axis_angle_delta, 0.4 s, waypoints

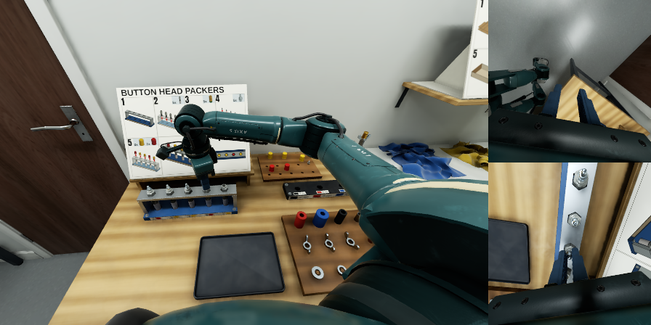R 491 -133 117, 1 -2 -100, 100 -8 1, 10. L 330 330 238, 0 1 -100, 100 0 0, 29. Base. Head -30 39. Camera 104 -43 507, 67 -39 -63, -51 -86 0

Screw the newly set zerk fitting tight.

right position: 0.0 0.0 0.1; rotation: 0.32 0.94 -0.11 0.2; gripper: 2.5
left position: 0.0 0.0 0.0; rotation: -0.79 0.62 -0.01 0.5; gripper: 3.0
base: 0.0 0.0 0.0
